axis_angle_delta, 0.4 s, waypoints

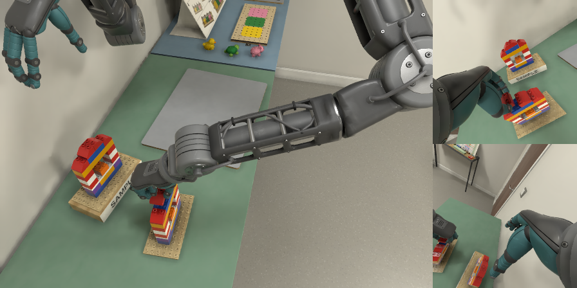R 380 -85 475, 0 0 -100, 100 0 0, 96, tips 15 -12 123, 21 106 124, 4 106 125, -13 107 122. L 400 97 194, 0 0 -100, -31 95 0, 25, tips 14 -26 124, 22 -66 125, 5 -67 125, -10 -43 56. Base. Camera 653 391 800, -56 -31 -77, -47 88 0

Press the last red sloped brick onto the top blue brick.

right position: 0.0 0.0 0.0; rotation: 0.95 0.26 0.16 0.1
left position: 0.0 0.0 -0.7; rotation: 0.14 -0.98 0.15 0.2; gripper: 1.0; thumb: 0.3 -3.9 -1.8; index: -0.2 2.2 -0.8; middle: 0.0 1.9 -0.9; ring: 0.0 -0.1 0.0
base: 0.0 0.0 0.0
